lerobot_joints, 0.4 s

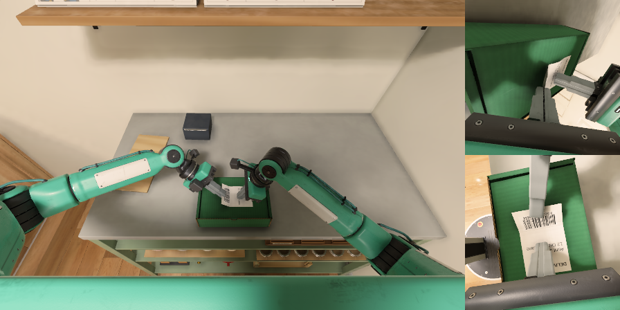R joints 25 24 -47 110 49 -87 146, 465 -28 944, 2 41 -91, 100 -1 2, 0. L joints 48 39 -76 98 104 -55 32, 468 38 954, -26 -73 -64, -1 -66 75, 0. Torso joints 809. Base. Head 0 52. Camera 128 2 1593, 62 0 -78, 0 -100 0
{"right_j1.pos": 25.2, "right_j2.pos": 23.8, "right_j3.pos": -47.4, "right_j4.pos": 110.3, "right_j5.pos": 49.0, "right_j6.pos": -87.1, "right_j7.pos": 145.9, "right_grip.pos": 0, "left_j1.pos": 47.9, "left_j2.pos": 39.2, "left_j3.pos": -76.2, "left_j4.pos": 98.5, "left_j5.pos": 103.6, "left_j6.pos": -54.9, "left_j7.pos": 31.7, "left_grip.pos": 0, "t1.pos": 808.5, "forward.pos": 0.0, "left.pos": 0.0, "turn_left.pos": 0.0, "pan.pos": -0.1, "tilt.pos": 51.6}

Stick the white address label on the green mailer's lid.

{"right_j1.pos": 24.5, "right_j2.pos": 25.9, "right_j3.pos": -46.6, "right_j4.pos": 110.3, "right_j5.pos": 49.5, "right_j6.pos": -87.4, "right_j7.pos": 145.0, "right_grip.pos": 0, "left_j1.pos": 48.1, "left_j2.pos": 39.4, "left_j3.pos": -76.1, "left_j4.pos": 98.1, "left_j5.pos": 104.0, "left_j6.pos": -55.8, "left_j7.pos": 31.9, "left_grip.pos": 11, "t1.pos": 807.7, "forward.pos": 0.0, "left.pos": -0.2, "turn_left.pos": 0.0, "pan.pos": -0.1, "tilt.pos": 51.6}
